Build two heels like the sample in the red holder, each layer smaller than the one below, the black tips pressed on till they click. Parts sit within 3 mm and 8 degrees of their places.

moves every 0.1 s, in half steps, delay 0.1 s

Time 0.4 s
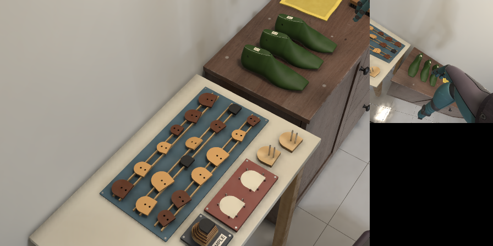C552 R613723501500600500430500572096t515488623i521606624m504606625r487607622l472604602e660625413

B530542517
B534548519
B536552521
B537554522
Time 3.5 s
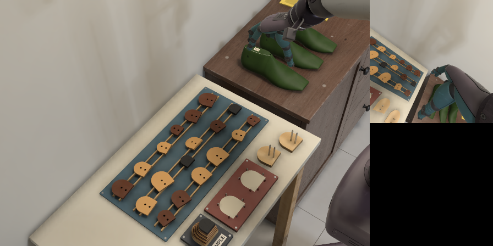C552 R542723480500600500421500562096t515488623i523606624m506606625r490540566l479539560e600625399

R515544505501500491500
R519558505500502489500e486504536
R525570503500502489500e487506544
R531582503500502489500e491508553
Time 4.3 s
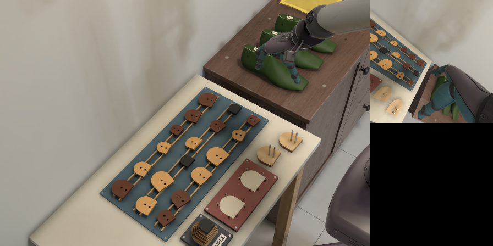C552 R548741481510600499422508563096t515488623i523606624m506606625r490540566l479539560e596627412

R540594476495500493500e527524584
R538588470495502498500
R534578467496502500500
R529566465497502503500
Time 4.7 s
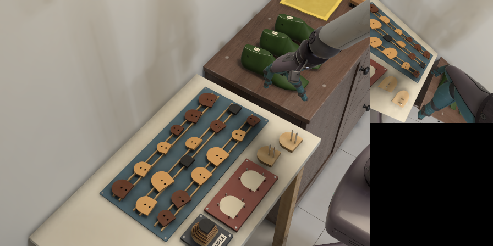C552 R555759478515599496423514562096t515488623i523606624m506606625r490540566l479539560e600631425

R523554465498502505500
R517540467499504509500
R512528470500504511500e589540551
R509516473503504512500e596540541
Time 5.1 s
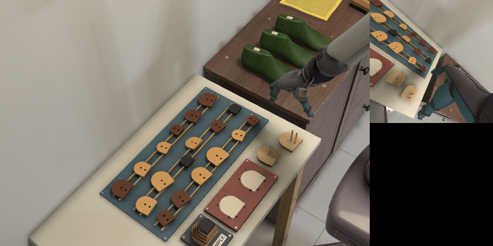C552 R559769473513599494424514563096t515488623i523606624m506606625r490540566l479539560e610636436

R506504478505504513500e596540531
R505496485507506512500e591538522
R504490490507506512500e584536512
R502486495506506510500e576532506
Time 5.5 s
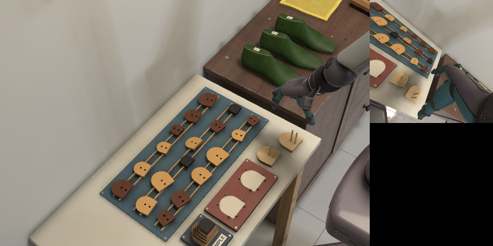C552 R560770469506600496425507565096t515488623i523606624m506606625r490540566l479539560e625642442

R503486497506506510500
R502486499506504509500
R502488499505504507500e540518497
hold
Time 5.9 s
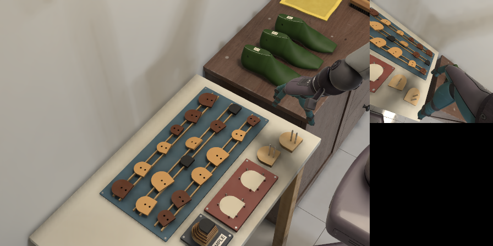C552 R560769469501600499426501568096t515488623i523606624m506606625r490540566l479539560e636647443

hold
R500498500503500501500
hold
hold
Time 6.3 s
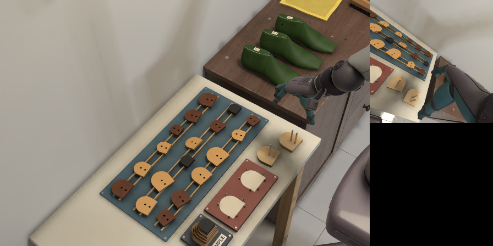C552 R560767469499600501427498569096t515488623i523606624m506606625r490540566l479539560e639648442

R501498497500500500500
hold
hold
hold
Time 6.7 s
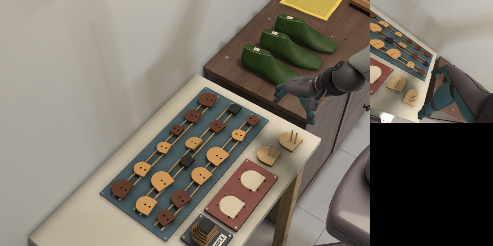C552 R560767469499600501427498569096t515488623i523606624m506606625r490540566l479539560e639648442

hold
R500500500
hold
R500508500t500509501i500488501m500491500
R502524499t500512501i500485501m500488500
R501546497t500514501i501487500m500488500
R504564499t500507500i501496500m500489500
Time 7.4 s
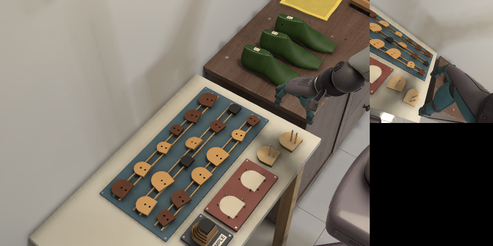C552 R560768469499600501427498569085t515496624i523594626m506598625r490540566l479539560e640650444

R504574499500498500500t500505500i500497500m500495500e534602575
R504578499t500502500m500499500e533608571
R501580497t500512500i499493500m500496500r500501499l500500499e528610564
R500582496t500504500i500498500m500498500r500501500e520608556
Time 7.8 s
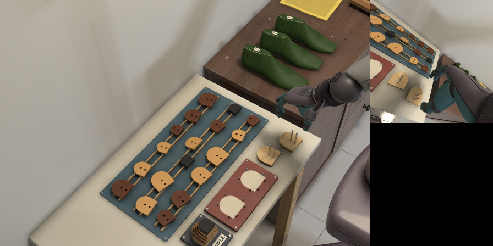C552 R561779469498600501427498568070t515504624i524588625m506590625r490540566l479539560e645664455

R501582497t500499500i500501500l501500500e517606549
R499580498r500500501e514604542
R499574498e511596534
R499562498e508578525
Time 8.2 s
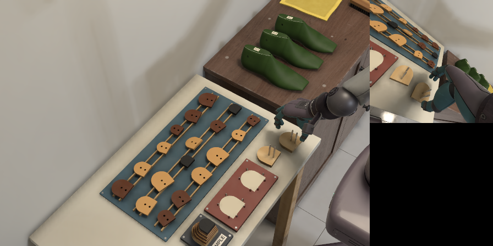C552 R561792469499600501427498568065t515507625i523587625m506587625r490541566l479539559e648681463

R499546498e502558516
R499526498e506532509
hold
hold
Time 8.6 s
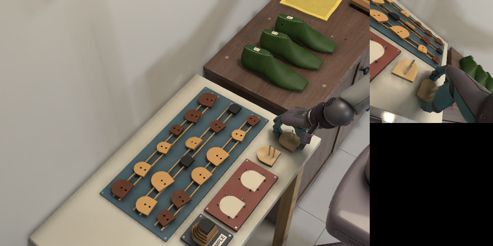C552 R561801469499600501427498568066t515506625i523587625m506587625r490540566l479539560e649692467

hold
R499500498t500503500i500497500m500496500
Rt500505500i500495500m500495500
R499500496i500495500m500495500
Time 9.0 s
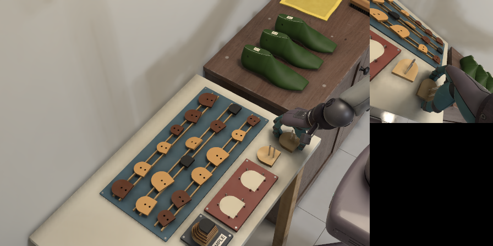C552 R561802469499600501427498568063t515507625i523586625m506585625r490540566l479539560e649693467

Rt500504500i500495500m500495500
Rt500504500i500495500m500495500
Rt500503500i500499500m500499500
Rt501511499i500497500m500497499r500500498l500500498
Rt501517498i500494499m500494498r500500497
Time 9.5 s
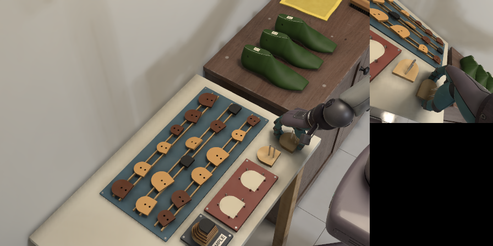C552 R561802468499600501427498568056t515510625i524581625m506582626r490540566l479539559e649693467

R500496500t501517498i499492499m500492498l500500497
R500490500t501518498i499490499m500490498r500500497
R502474499m500490498r500500497l501500498
R502454499r500500497l501501498
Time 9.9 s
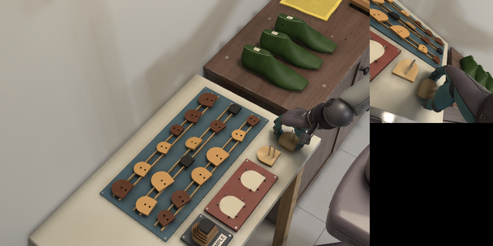C552 R561801468499600501427498568054t515512624i524581625m506581625r490540563l479539557e649693467

R496422495r500500497l500500498e487406473
R488396485l500500498e474376461
R459398456500498500500r500501497l500500498e450390477
R431418424500494500500e420424504
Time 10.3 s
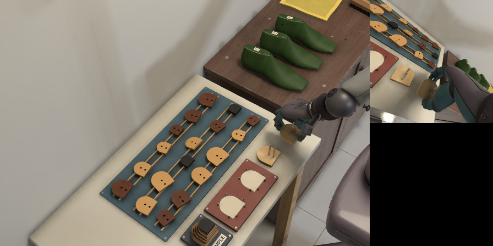C552 R560791468498600501427498568054t515512624i524580625m506581625r491540559l479540554e647680464

R407450397500492500500e391478541
R396474384500492500500r499501498l500501499e364516565
R392492379500492500500e340544574
R393506381500490500500e323560568
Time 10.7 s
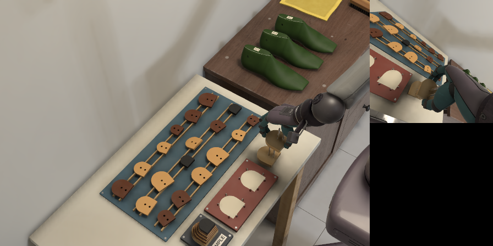C552 R545780452498600501424498565054t515512624i524580625m506581625r490542557l479541552e632672467

R407534397t500518497r500501499l500501499e326586561
R430562420500494500500e349606547
R458574450e396600535
R481566473e437582521
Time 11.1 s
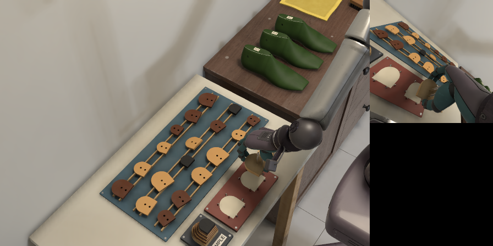C552 R532784438498600501422498562054t515512624i524580625m506581625r490542556l478542551e605685477

R496544489
R500522496
hold
hold
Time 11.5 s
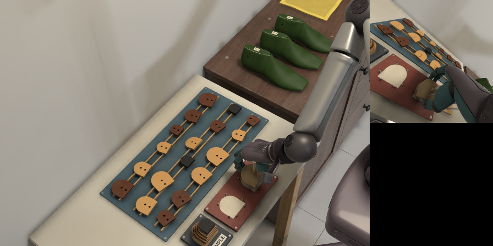C552 R529793435498600501421498562054t515512624i524580625m506581625r490543556l478542551e597695480

hold
hold
hold
R502498499
hold
hold
hold
R502498499
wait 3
R502502499500502500500
R502508499
R502514499497502499500
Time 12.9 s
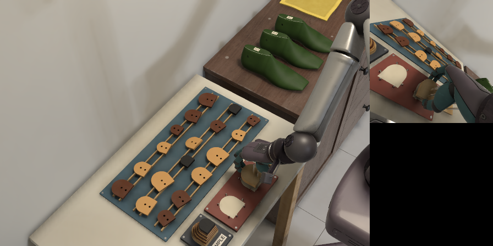C552 R529793435498600501421498562054t515512624i524580625m506581625r490543556l478542551e597695480

R500516500
R500516500
R502516499500502500500t502518498
R502516499
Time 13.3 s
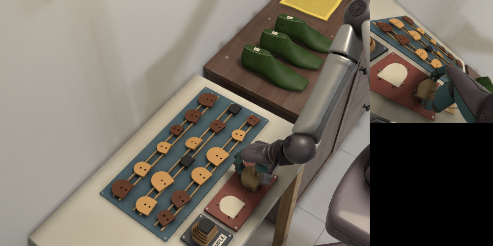C552 R529796435499600500422499563054t515512624i524580625m506581625r490543556l478542551e596697480

R502514499
R502510499
hold
hold
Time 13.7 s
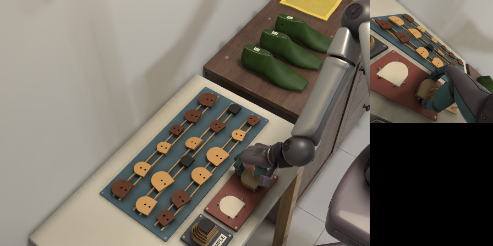C552 R529798435499600500423499563054t515512624i524580625m506581625r490543556l478542551e595699481

hold
Rt501514499i499493499m500493499
R501496497t500505500i500498500m500498500
Rt500499500i500501500m500501500
R502492499t500497500i500503500m500503500
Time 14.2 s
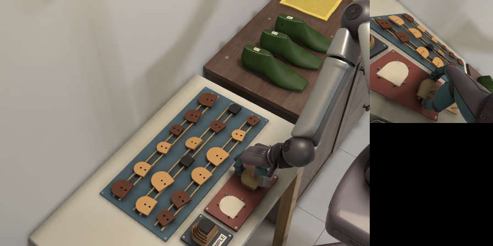C552 R529799435499600500423499563055t515511624i524581625m506581625r490543556l478542551e595700481

R503476503t500495500i500505500m500505500e517480500
R510456513t500494500i500506500m500506500r500500503l500498504e537454496
R527436541500496500500t500497500i500504500m500503500r500499503l500499503e581414483
R550426571501492502500r500498507l501498505e627378462
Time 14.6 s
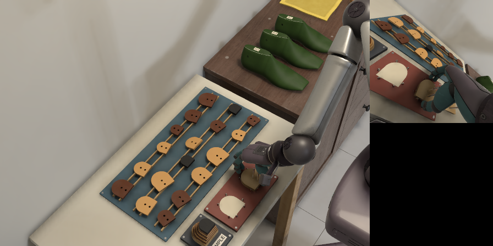C552 R530796436499600500423499563065t515506624i524586625m506587625r490542556l478541552e597697480

R566424594501490502500r500499504l500500503e655358440
R572432600501490502500l500500503e652366422
R559460584500492500500r500500502l500500502e614410435
R543488560500494500500
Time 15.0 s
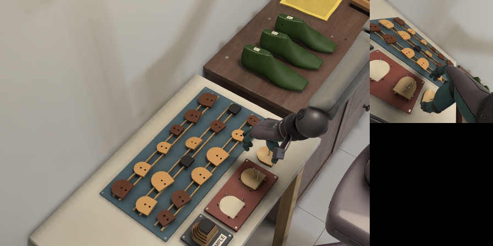C552 R538784448498600501420498560067t515505624i524588625m506588625r490541562l478540557e618677473

R523504532r500500502l501500501
R510506515r500500502l501500501
hold
Rl500499501
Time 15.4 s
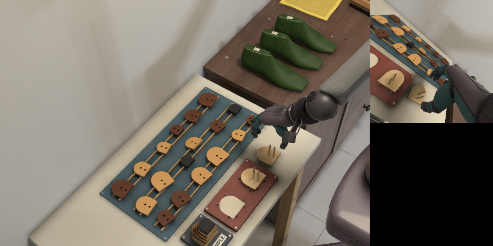C552 R543783456498600500418498558067t515505624i524588625m506588625r490541565l479540558e628672468

hold
Rr500500501
R501508497
R501522497
R501542497
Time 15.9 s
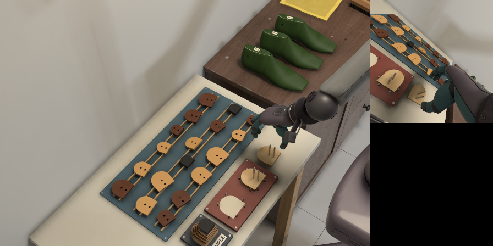C552 R543784456498600501418498558067t515505624i524588625m506588625r490541566l478539560e628672468

R499562498e500582537
R500574500e500596539
R499576498e499596535
R499564498e500580526
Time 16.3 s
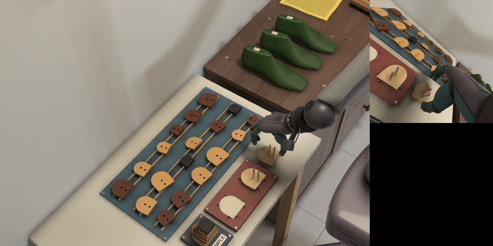C552 R543793456498600500418498558067t515505624i524588625m506588625r490541566l478539560e628683473

R501550497
R502532499
hold
hold
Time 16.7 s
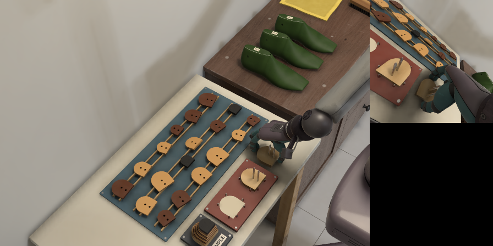C552 R543801456498600500418498558067t515505624i524588625m506588625r490541566l478539560e628694477

hold
R499500498
hold
Rt500506500i500495500m500495500
hold
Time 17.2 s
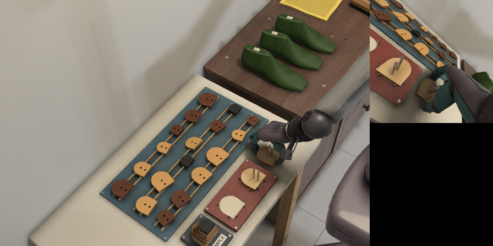C552 R543802456498600501418498558067t515506624i524588625m506587625r490541566l478539560e628695477

Rt500505500i500495500m500495500
R500498496t500505500i500495500m500495500
Rt499500500i500499500m500499500
Rt500507500i500498500m500498500r500500499
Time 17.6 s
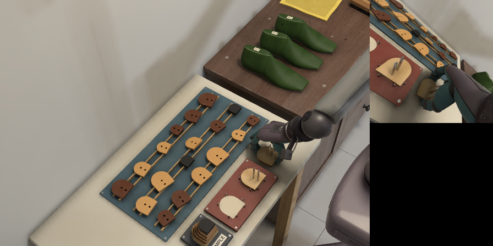C552 R543802456498600501418498558056t515510624i524582625m506582625r490541566l478539560e627695477

Rt501514499i499495500m500495499r500500497l501500497
Rt502519498i499492499m500492498
Rt501516498r500500497
R500496500t501518498i499490499m500490498r500500497l501501497
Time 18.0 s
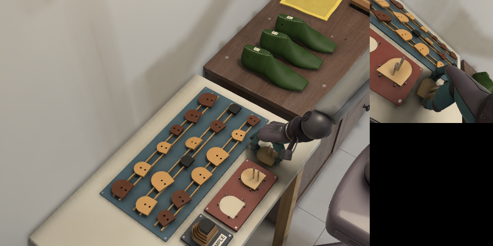C552 R543802456498600501418498558054t515513624i524582625m506582625r490541563l479539557e627695477

R500490500r500500497
R497476499r500500497l500500498
R489462494r500500497l500500498
R458452480e449460501
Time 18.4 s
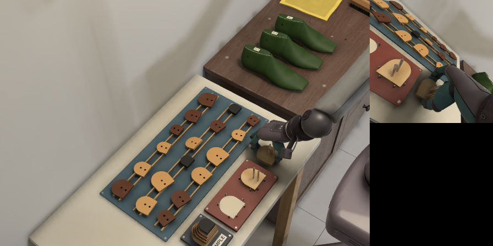C552 R543800456498600501418498558054t515512625i524581625m506581625r490540560l479539554e627693477

R421450465500502500500e409474510
R385456449r499501498l500501499e364490515
R365464437502504499500e338504515
R365468420502504499500e325514505
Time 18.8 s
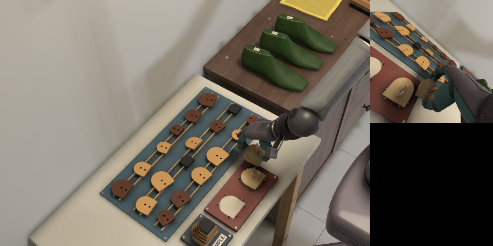C552 R530792451498600501419498558054t515512625i524581625m506581625r490541557l479540552e616688478

R377470402500506500500r500501499l500501499e330520494
R419470377e348524485
R461476358500504500500e357528477
R498492359501504502500e368540471
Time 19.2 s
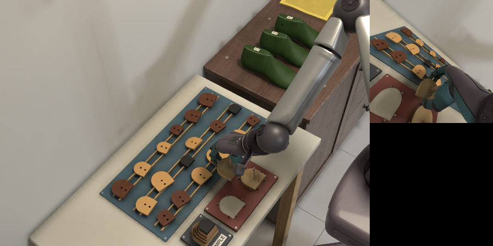C552 R512788435499600501420499561054t515512625i524581625m506581625r490542556l478541551e589691478

R516514373e381554472
R516534412e409558476
R512544448e439554483
R506534478
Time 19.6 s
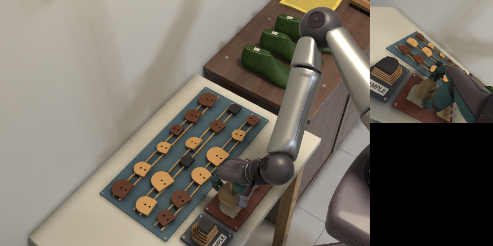C552 R513790416498600501421498562054t515512625i524581625m506581625r490542556l478541551e569698474

hold
hold
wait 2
R502504499499500498500
R503508501
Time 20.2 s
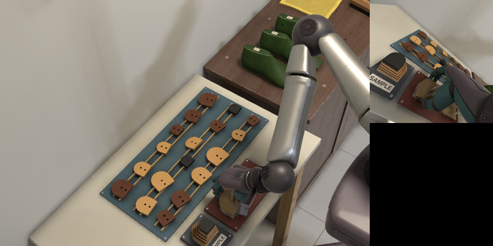C552 R513794415498600501421498562054t515512625i524581625m506581625r490542556l478542551e565702473

R503512501
R503514501
R502514499
R502516499
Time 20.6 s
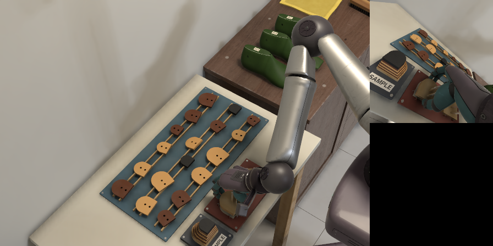C552 R514795415499600501421499562054t515512625i524581625m506581625r490542556l478541551e565703473

R502516499
R502516499
hold
hold
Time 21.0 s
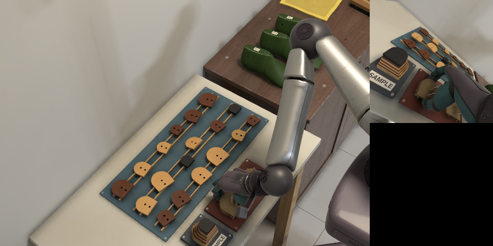C552 R514798415499600501421499562054t515512625i524581625m506581625r490542556l478541551e564705472

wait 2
Rt500509499i500495500m500496499
R503498501t500499500i500499500m500499500
R503496501t500498500i500502500m500502500
R502492499t500497500i500504500m500504500
R502476499m500503500e511488506
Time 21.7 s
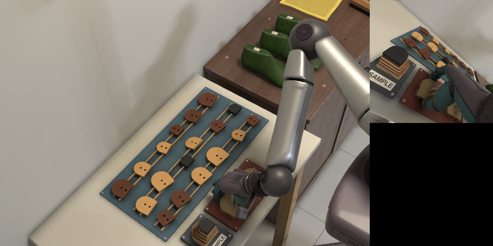C552 R514799415499600501422499562057t515510625i524582625m506582625r490542556l478541551e564705472

R500456500
R501420502r500499504l500499501
R498390501l501498505e536416505
R487368505r500499507l500499504e546402501
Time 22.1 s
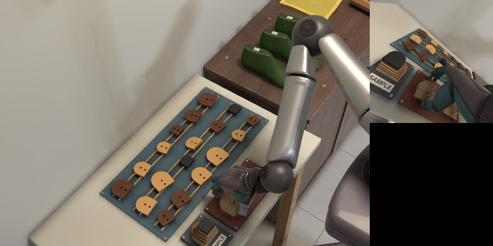C552 R513793415499600501422499562062t515509624i524585625m506585625r490541557l478541551e566702473

R467370515500502500500l500499503e546408497
R430418530500510500500r500500504l500500502e515444494
R396474546500516500500r500500502e478492489
R373524555500520500500r500500502l501500502e447532485
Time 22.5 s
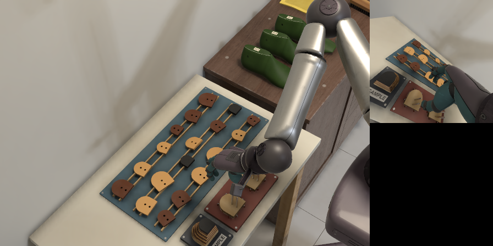C552 R509774417499600501422498563062t515508624i524585625m506585625r490540564l478539556e572687472

R364548558500520500500e432550480
R363558561501522502500l500500502e429560479
R365560560501522502500e427562473
R372560557501520502500e427560467
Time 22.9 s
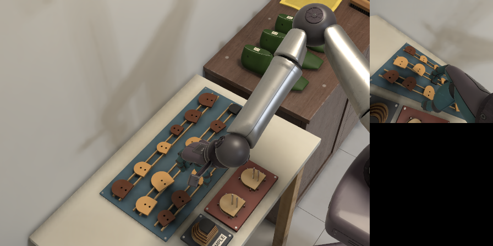C552 R488779426500600501430499571062t515508624i524585625m506585625r490540566l479539558e563693470

R385558552503518501500e433560466
R414554538503514501500e448550471
R448550525
R475536512
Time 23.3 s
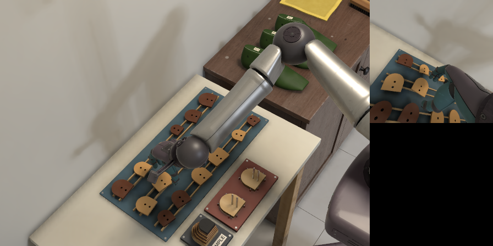C552 R470787434500600501437499578062t515508624i524585625m506585625r490540566l478540559e552702465

hold
hold
hold
hold
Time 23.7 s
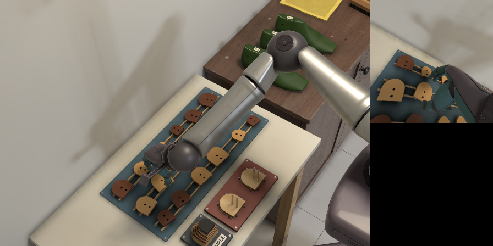C552 R465793436500600502439498579062t515508624i524585625m506585625r490540566l478540559e550706463

hold
R504516500
R504530500498498501500
R504540500
R502536499
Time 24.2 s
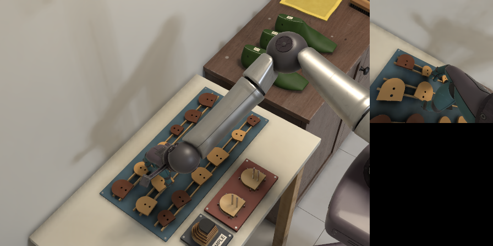C552 R465795436499600502439498579062t515508624i524585625m506585625r490540566l478540559e549707463

R502524499501500502500
hold
hold
hold
